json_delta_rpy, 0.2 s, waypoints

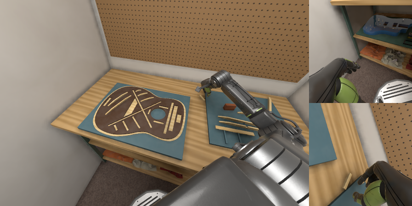R 427 -608 942, -10 -35 -93, 96 -27 0, 9, tips 15 30 124, 16 64 125, 6 44 74, -10 40 66, -21 39 60. L 146 220 773, -8 -38 -92, -98 -13 14, 96, tips 15 12 123, 21 -106 124, 4 -106 125, -13 -107 122, -28 -104 102. Base. Head -29 46. Camera 90 -40 1434, 61 -33 -72, -48 -88 0

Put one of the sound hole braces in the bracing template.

{"right": {"position": {"x": 4.6, "y": -3.0, "z": 0.3}, "rotation": {"roll": 2.0, "pitch": -0.4, "yaw": -9.0}, "thumb": {"thumb_x": 0.1, "thumb_y": -0.3, "thumb_z": 0.1}, "index": {"index_x": -0.1, "index_y": 0.3, "index_z": 0.0}, "middle": {"middle_x": -0.1, "middle_y": -0.6, "middle_z": -0.8}, "ring": {"ring_x": -0.1, "ring_y": 0.0, "ring_z": -0.6}, "little": {"little_x": -0.2, "little_y": -0.1, "little_z": -0.1}}, "left": {"position": {"x": -0.1, "y": -0.2, "z": 0.1}, "thumb": {"thumb_x": 0.0, "thumb_y": -0.1, "thumb_z": 0.0}}, "base": {"forward": 0.1, "left": 0.1, "turn_left": 0.0}, "head": {"pan": 0.1, "tilt": 0.0}}
